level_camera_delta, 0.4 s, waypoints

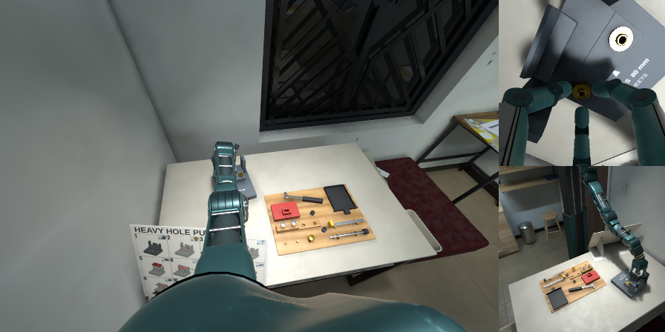R -115 742 563, 0 100 -1, 34 -1 -94, 30, tips 0 -23 152, 20 11 152, -21 12 152. Base. Head -26 50. Camera 835, 0 77 64, 100 0 0

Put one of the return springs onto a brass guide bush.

R585423506494517505501t500499500i501500500m500500500 B500500500
